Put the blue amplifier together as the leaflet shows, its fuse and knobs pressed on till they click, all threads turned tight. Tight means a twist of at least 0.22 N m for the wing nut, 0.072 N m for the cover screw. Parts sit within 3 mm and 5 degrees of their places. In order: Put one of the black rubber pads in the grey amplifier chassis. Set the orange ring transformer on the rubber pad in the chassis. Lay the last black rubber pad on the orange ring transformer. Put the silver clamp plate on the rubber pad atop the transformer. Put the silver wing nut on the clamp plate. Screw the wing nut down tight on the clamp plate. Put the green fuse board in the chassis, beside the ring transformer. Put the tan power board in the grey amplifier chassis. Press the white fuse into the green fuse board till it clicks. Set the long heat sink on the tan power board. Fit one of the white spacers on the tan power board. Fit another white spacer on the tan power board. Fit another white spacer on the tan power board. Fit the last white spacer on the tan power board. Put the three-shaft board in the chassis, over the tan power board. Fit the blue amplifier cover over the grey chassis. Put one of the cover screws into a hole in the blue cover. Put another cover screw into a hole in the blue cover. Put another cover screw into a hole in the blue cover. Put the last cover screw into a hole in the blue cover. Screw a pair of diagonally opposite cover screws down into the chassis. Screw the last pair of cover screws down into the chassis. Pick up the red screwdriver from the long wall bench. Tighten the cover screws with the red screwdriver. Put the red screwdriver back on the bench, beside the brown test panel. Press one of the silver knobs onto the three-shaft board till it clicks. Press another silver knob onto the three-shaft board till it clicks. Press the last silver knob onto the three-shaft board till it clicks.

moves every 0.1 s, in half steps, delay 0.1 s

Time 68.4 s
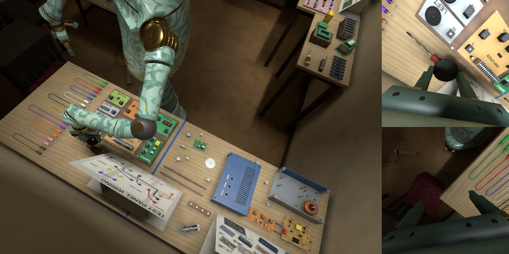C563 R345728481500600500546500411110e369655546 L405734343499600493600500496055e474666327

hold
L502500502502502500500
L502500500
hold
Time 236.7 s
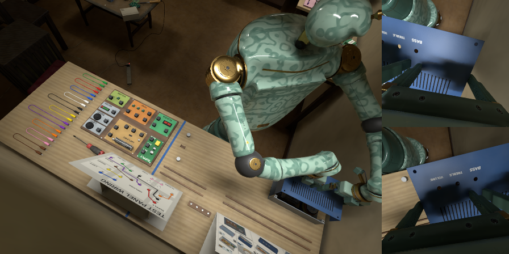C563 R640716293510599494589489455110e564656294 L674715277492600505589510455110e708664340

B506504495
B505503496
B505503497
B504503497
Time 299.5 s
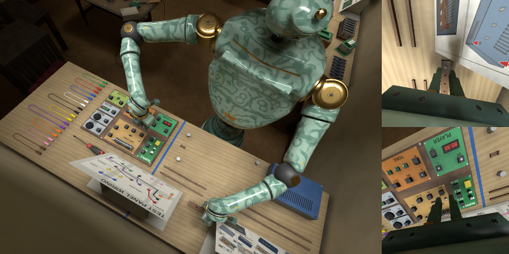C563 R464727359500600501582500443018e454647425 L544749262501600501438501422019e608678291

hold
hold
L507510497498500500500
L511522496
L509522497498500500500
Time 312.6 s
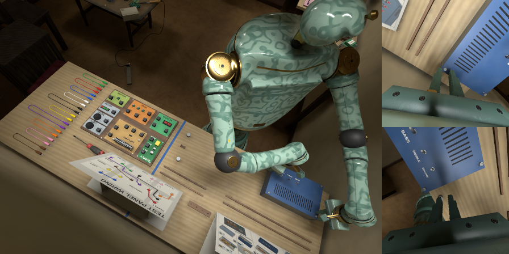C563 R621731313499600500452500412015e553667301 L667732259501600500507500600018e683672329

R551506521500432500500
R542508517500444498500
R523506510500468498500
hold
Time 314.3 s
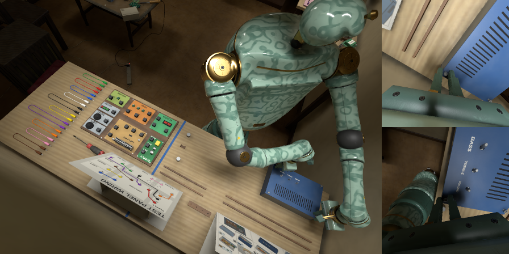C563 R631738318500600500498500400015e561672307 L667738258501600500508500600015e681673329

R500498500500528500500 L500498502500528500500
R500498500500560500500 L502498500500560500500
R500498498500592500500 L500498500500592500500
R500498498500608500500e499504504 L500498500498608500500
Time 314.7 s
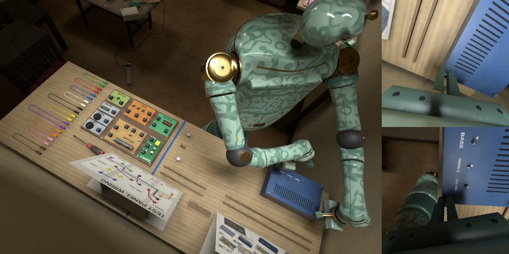C563 R631738318500600500466500406008e561672307 L667738259501600500539499592008e681673329

R500498498500610500500 L500498498500610500500
R500498498500610500500 L500498498500610500500
R500498498500610500500 L500498498498610500500
R500498498500610500500 L500498498498610500500
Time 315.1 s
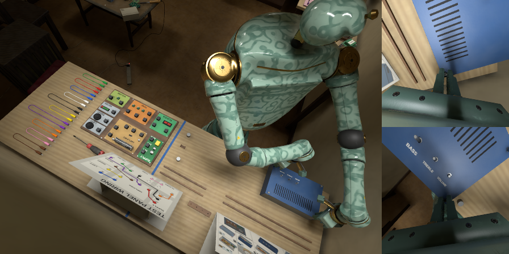C563 R631738318500600500408500461008e561673308 L668738259501600500594499534008e682672329

R498498498500610500500 L500498498500610500500
R498498498502610500500 L498498498500610500500e507490497
R498498498502610500500 L498498498498610500500
R498498498500610500500 L498498498498610500500
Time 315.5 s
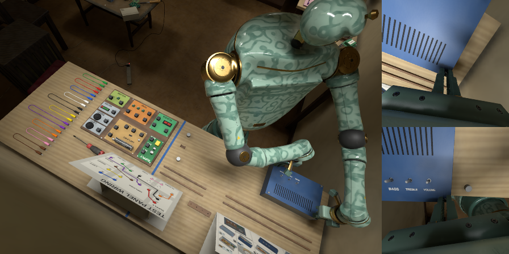C563 R631738318500600500408500540008e561673308 L668738259501600500589499455008e683671328

R498498498500610502500 L498498498500610500500
R498498498500610502500 L498498498500610500500
R498498498500610500500 L498498500498610500500
R498498498500610500500 L498498500498612500500
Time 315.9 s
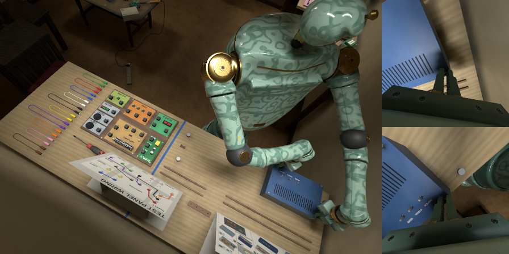C563 R632738318500600500466500594008e561673308 L668738259501600500528500404008e683671328

R498498500500612500500e497506504 L496498499500612500500
R496498499500612500500 L496498499500610500500
R498498500502610500500 L496496499500610500500
R498498500502610500500 L498496502500610500500
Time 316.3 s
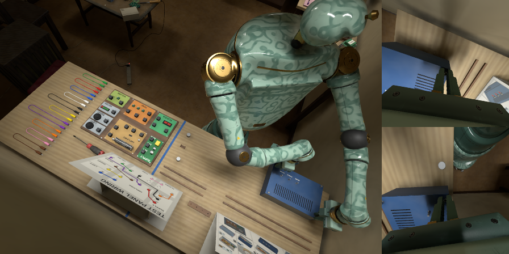C563 R631738317500600500547500588008e561673308 L668738258501600500449501414008e683670328

R498498500500610500500 L498498502500610500500
R498498500500610500500 L498498502500610500500
R498498500500602500500 L498496502500604500500
R498498500500564500500 L498496502500566500500
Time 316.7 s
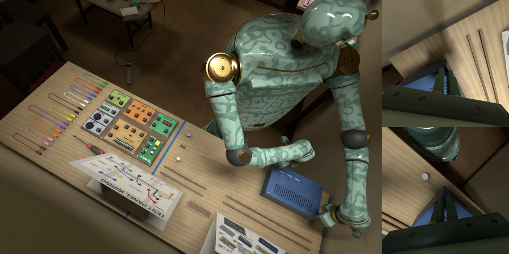C563 R631738317500600500596500527008e561673308 L668738258501600500402501478008e683670328

R498498500500524500500
hold
hold
R498498500500488500510 L498496502500488500510
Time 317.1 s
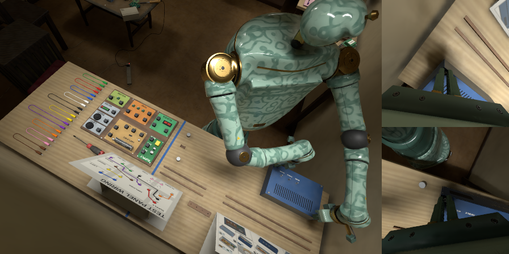C563 R631738317500600500600500508008e561673308 L668738258501600500400501498008e683670328

R498498500500472498508 L498496502500472500508
R498498500500438498500 L500498502500438500500
R498498500500406500500 L502500500500408500500e504498501
R498498500498390500500 L500500500500394500500
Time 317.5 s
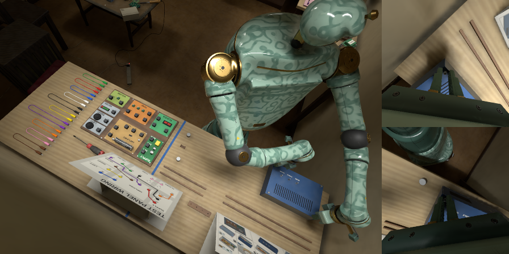C563 R631738317500600500592499539010e561673308 L668738258501600500406501465016e683670328

R500498502500388500500 L500498502500390500500
R500498502500388500500 L498498502500390500500
R500498502498390500500 L500500502500390500500
R500500502498390500500 L500500500500390502500
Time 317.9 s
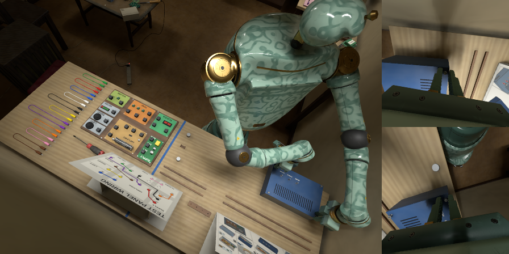C563 R631738317500600500534500594016e561673308 L667738258501600500460500408016e683670328

R500500502500390500500 L500500500500390500500
R500500502500390500500 L500500502500390500500
R500498500498390500500 L500498502500390500500e500498500
R500498500498390500500 L500498500500390500500
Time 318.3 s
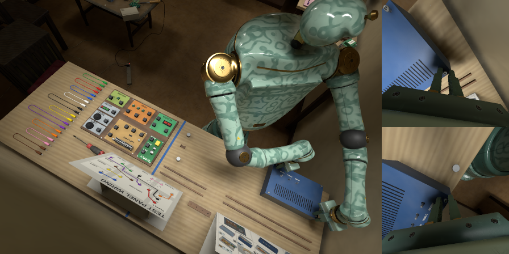C563 R631738317500600500454500589016e561672307 L667738259501600500540499409016e683671328

R500498500498390500500 L500498500500390500500
R500500500500390500500 L500500502502390502500
R500500500500390500500 L500498500500390502500
R500500502498390500500e500506502 L500500500500390500500
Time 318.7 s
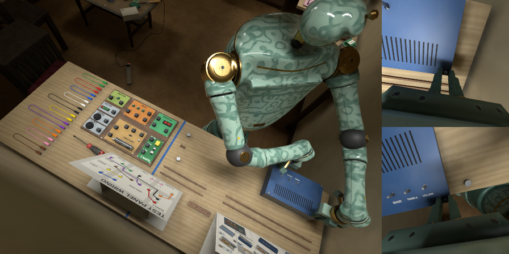C563 R631738317500600500404500527016e561672307 L668738258500600500595500467016e682671328

R500498502498390500500 L500498502500390500500
R500498500500390500500 L500498502500390500500
R500500500500390500500 L500498500500390500500e500498498
R500500502500390500500 L498500502500390500500
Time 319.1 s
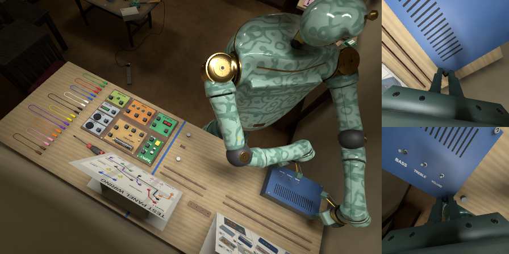C563 R631738317500600500415500448016e561672308 L668738258501600500588499547016e682672329

R500500502500392498500 L500500502500390502500
R500498500500390498500 L500500502500390502500
R498498500498398500500 L500498500500398500500
R500498500498436500500 L498498500500436500500
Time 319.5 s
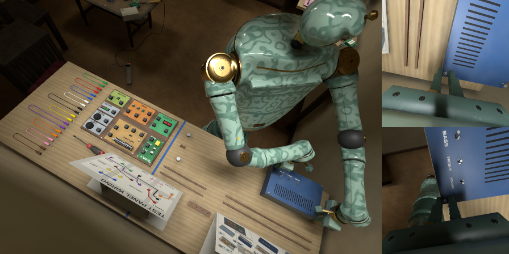C563 R631738317500600500479500402016e561672307 L668738259500600500527500596016e681673329

R500500502500476500500 L498498500500476500500
hold
hold
R500498500500512500484 L500500502500512500484
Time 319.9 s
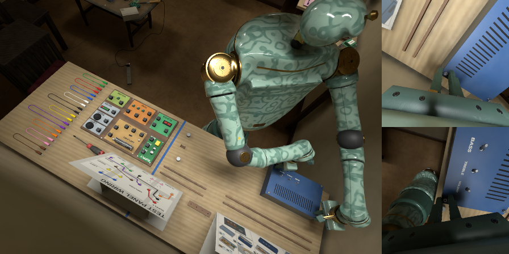C563 R631738317500600500498500400016e561672307 L667738258501600500507500600016e681673329

R500498500500528500500 L500500502500528500500
R500498500500562500500 L500500500500562500500
R500498500500592500500 L500500500500594500500
R500498498500606500500 L500500500500608500500
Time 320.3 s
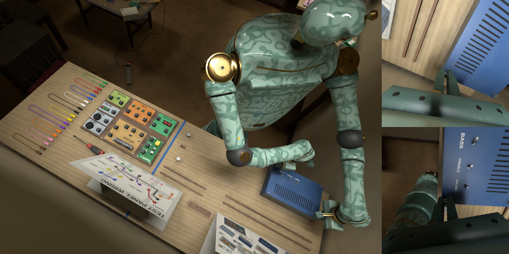C563 R631738318500600500466500406008e561672307 L667738259501600500539500592008e681673329

R500498498500610500500 L500500500500610500500
R500498498500610500500 L500500500500608500500
R500498498500610500500e497506504 L500500500500610500500e507490497
R500498498500610500500 L500498500498610500500
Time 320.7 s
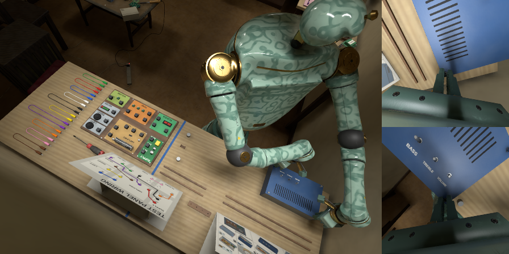C563 R631738318500600500408500460008e561673308 L668738259500600500594500534008e682672328

R498498498500610500500 L500498498498610500500
R498498498500610500500 L498498498500610500500
R498498498500612500500 L498498498500610498500
R498498498500610500500 L498498500498610500500
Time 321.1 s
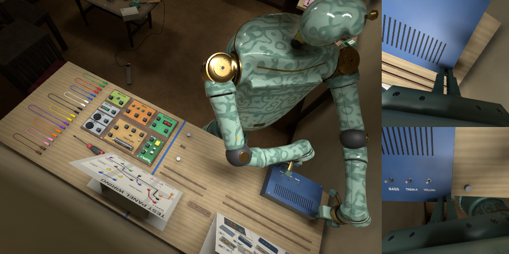C563 R631738318500600500408500540008e561673308 L668738259500600500589500455008e683671328

R498498498500610502500 L498498500498610500500
R498498498500610502500 L498498500500610500500
R498498498500610500500 L498498500500610500500
R498498500500610500500 L498498500498610500500
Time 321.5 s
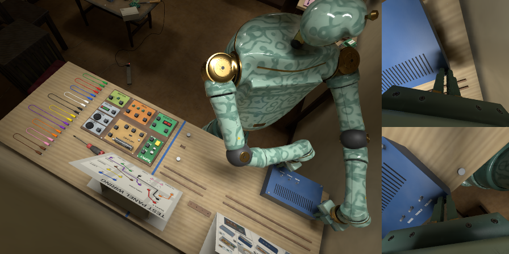C563 R631738318500600500467500594008e561673308 L668738259501600500528500404008e683671328

R498498500500610500500 L498498500498610500500
R498498500502610500500 L498498500500610500500
R498498500502610500500e497506504 L498498500500610500500
R498498500500610500500 L498498500498610500500
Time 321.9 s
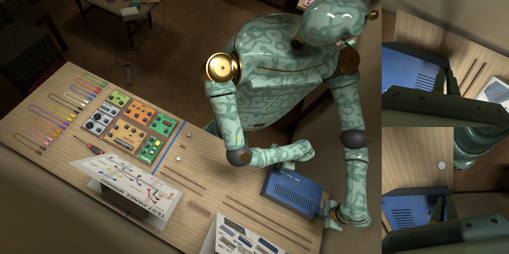C563 R631738318500600500547500589008e561673308 L668738258501600500449501414008e683670328

R498498500500610500500 L498498502498610500500
R498498500500610500500 L498498502500610500500
R498498500500602500500 L498498502500602500500
R498498500500564500500 L498498502500564500500
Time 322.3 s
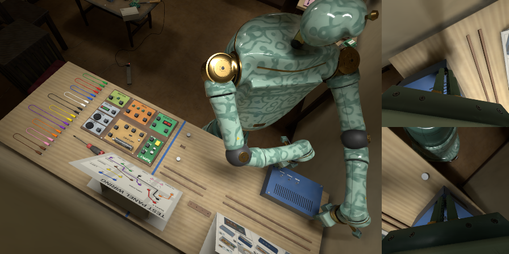C563 R631738317500600500596500527008e561673308 L668738258501600500402501478008e683670328

R498498500500524500500 L498498502500524500500
hold
hold
R498498500500488500510 L500498502500488500510e505494497
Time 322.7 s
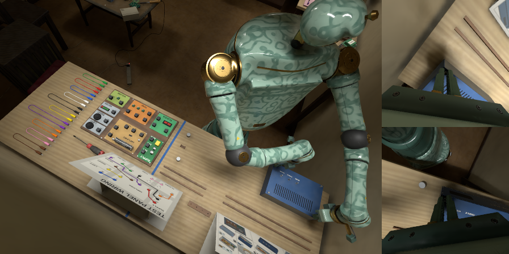C563 R631738317500600500600500508008e561673308 L668738258501600500400501498008e683670328

R498498500500470500508 L500498502500472500508
R498498500500438500500 L500498500500438500500
R500498502500408500500 L500498500500408500500
R502500502498392500500 L500498502500394500500
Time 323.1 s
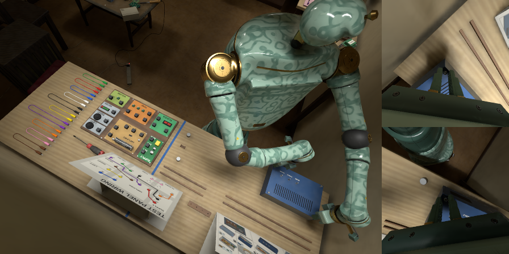C563 R631738317500600500592500539016e561673308 L667738258501600500406501465016e684670328

R502500502498390500500 L500500502500390500500
R500498502500390500500 L500500500500390502500
R498498500500390500500 L500500500500390502500
R500500500500390500500 L500498502502390500500
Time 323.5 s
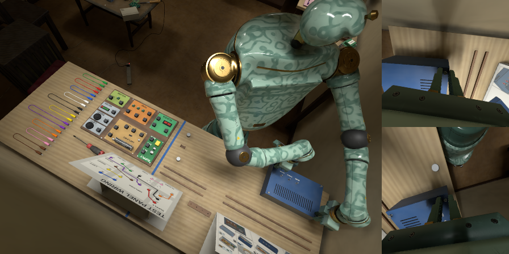C563 R631738317500600500534500594016e561673308 L668738258500600499461500408016e683670328

R500500502498390500500 L500498502502390500500
R500500502498390500500 L500500500500390500500
R500500500498390500500 L500500500500390500500
R500498500500390500500 L500498502500390500500e502498498
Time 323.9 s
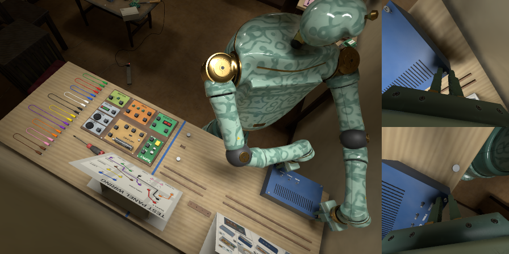C563 R631738317500600500454500589016e561672308 L668738258500600500540500408016e683671328

R500498500500390500500 L500498502500390500500
R500498500498390500500 L500498500500390500500
R500500502498390500500 L498500502502390502500
R498500502500390500500 L500498500500390502500
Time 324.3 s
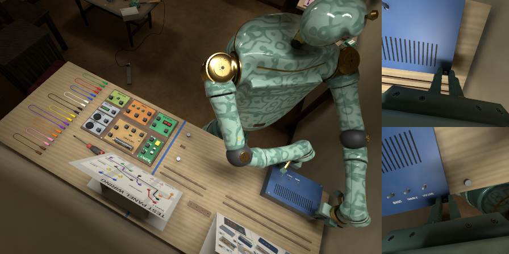C563 R631738317500600500404500527016e561672307 L667738258501600500594499467016e682671328

R500500500500390500500 L500498500500390500500
R500498500498390500500 L500498502500390500500
R500498500498390500500 L500500502500390500500
R500498500500390500500 L500500502500390500500
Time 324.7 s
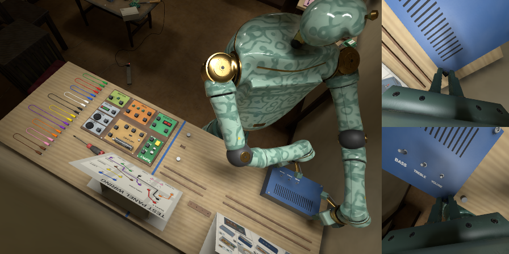C563 R631738317500600500414500448016e561672307 L668738258501600500588500547016e682672329

R500500502500390500500 L500500500500390500500e498498498
R500500502500390498500 L500500500500390500500
R500500500500398498500 L500498500500398502500
R500498500500436500500 L498498502500436502500
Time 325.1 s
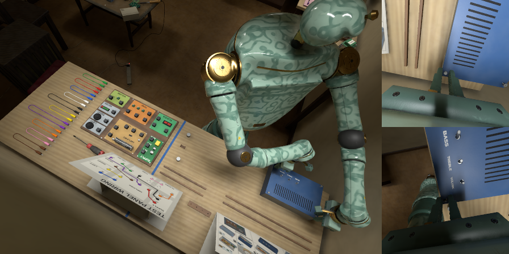C563 R631738317500600500479500402016e561672307 L668738258501600500527500596016e681672329

R500498500500476500500 L500498502500476500500
hold
hold
R500500502500512500484e499508504 L498500500500512500484
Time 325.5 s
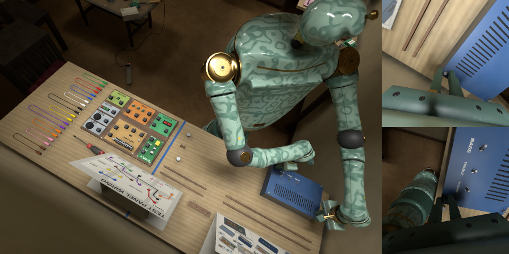C563 R631738317500600500498500400016e561672307 L668738259501600500507500600016e681673329

R500500502500528500500 L500500500500528500500
R500500500500562500500 L500498500500562500500
R498500500500592500500 L500498500500592500500
R498500500500608500500 L500498500500608500500
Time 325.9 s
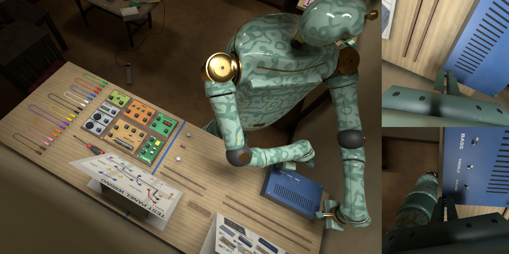C563 R631738318500600500466500406008e561673307 L668738259500600500540500592008e682672329

R498500500500610502500 L500498500500610500500
R498500500500610502500 L500498500498610500500
R498500500500610500500 L500498500498610500500
R498498500500610500500 L500498500500610500500
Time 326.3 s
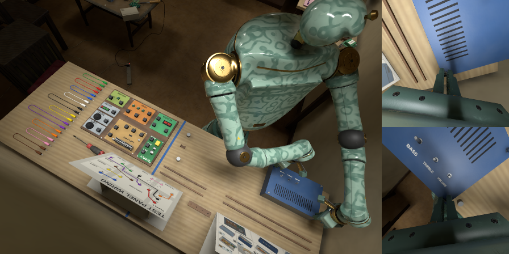C563 R631738318500600500408500460008e561672307 L668738259500600500594500534008e682672329

R498498500502610500500 L498498500500610498500
R498498500502610500500 L498498500498610498500e505492497
R498498500500610502500 L500498500498610500500
R500498500500610502500e501504504 L500498500500610500500
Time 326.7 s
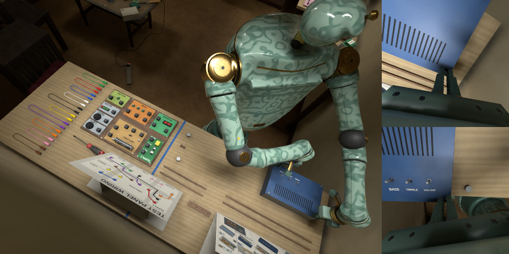C563 R631738318501600500408500540008e561672307 L668738259501600500589499455008e683671328

R500498500502610500500 L500498500500610500500
R498498500502610500500 L498498500500610500500
R498498500500610500500 L498498500498610500500
R498498500500610500500 L498498500498610500500
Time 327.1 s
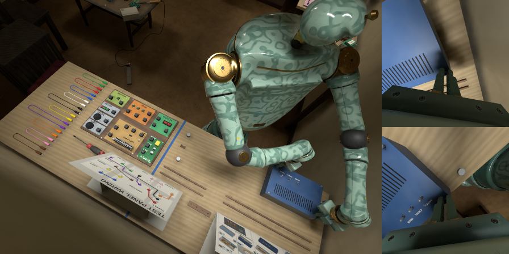C563 R631738318500600500466500594008e561673308 L668738259500600501528500404008e683670328

R500498500500610500500 L498498500498610500500
R500498500502610500500 L498498500498610500500
R500498500502610500500 L498498500498610500500
R498498500500610500500 L498498500500610500500
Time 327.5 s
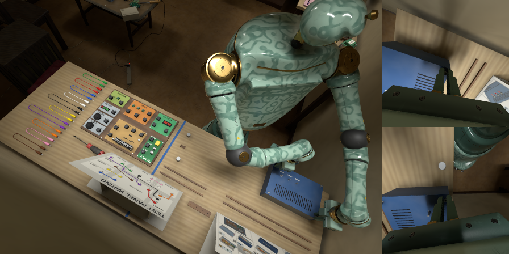C563 R631738318500600500546500589008e561673308 L668738259500600500449500414008e683670328

R498498500500610500500 L498498500500610500500
R498498500500610500500 L498498500498610500500
R498498500500604500500e499506504 L498498500498602500500
R498498500500564500500 L500498500500564500500
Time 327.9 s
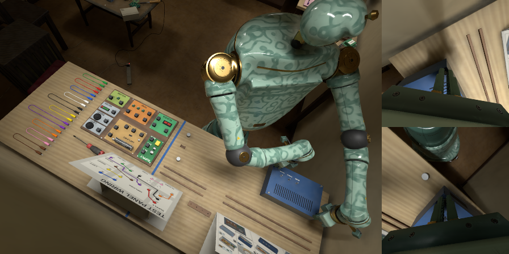C563 R631738318500600500596500527008e561673308 L668738259500600500402500479008e683670328

R498498500500524500500 L500498500500524500500
hold
hold
R498498500500488500510 L498498500500488500510
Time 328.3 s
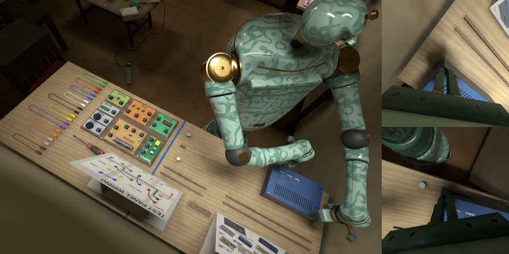C563 R631738318500600500600500507008e561674308 L668738259500600500400500498008e683670328

R498498500500470500508 L498498500500472500508
R500498500500438500500 L498498500500438500500e504496501
R500500500500406500500 L502500502500408500500
R502500502498392500500 L502498502500394500500
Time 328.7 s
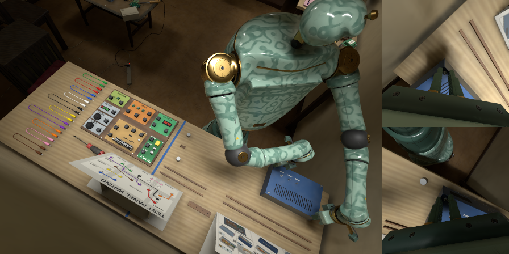C563 R631738317500600500592500540016e560674308 L667738258500600500406500465016e684670328

R500498502498390500500 L500498500500390500500
R500498502500390500500 L498498500500390500500
R500500500500390500500 L498500502500390500500
R500500500498390500500 L500500502500390500500
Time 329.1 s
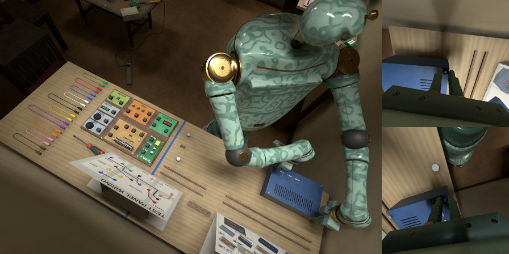C563 R631738317500600500534500594016e561673308 L667738258500600500461500408016e683670328

R500498500498390500500 L500500502502390500500
R500498502500390500500 L500500500502390500500
R500500502500390500500 L500498500500390500500e502498498
R500500500498390500500 L500498502500390500500
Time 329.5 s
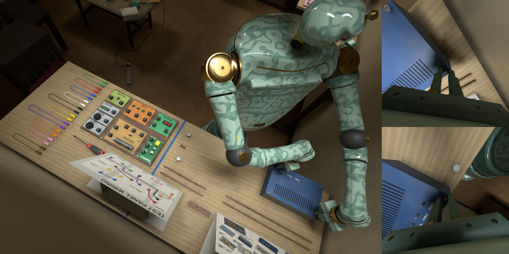C563 R631738317500600501454500589016e561673308 L667738258501600500541500409016e683671328

R500500500498390500500 L502498502500390500500
R500498502498390500500 L500500502500390500500
R498498502500390500500 L498500500500390500500
R498500500500390500500 L498498500500390502500
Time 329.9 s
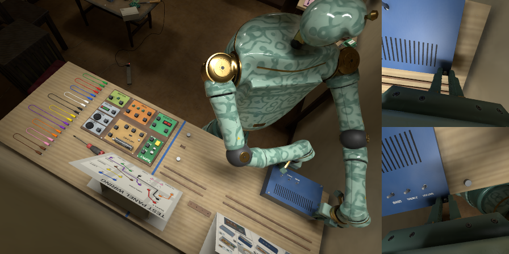C563 R631738317500600500404500527016e561672307 L668738259501600500594499467016e682671328

R500500500498390500500 L500498500500390500500
R500500500498390500500 L502498502500390500500
R500498500500390500500 L500500502500390500500
R500498500500390500500 L500500502500390502500
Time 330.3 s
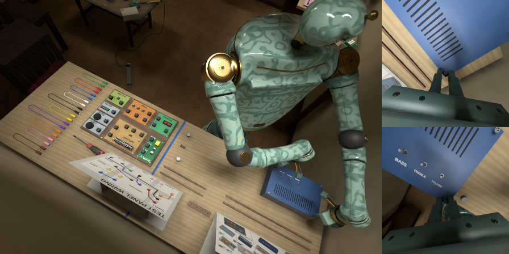C563 R631738317500600500415500448016e561672307 L668738259501600500588499547016e682672329

R500498502500392498500 L500500500500390502500e500498500
R500500502500390498500 L500498500500390500500
R500500500498398500500 L500498500500398500500
R500500500498436500500 L498500502500436500500
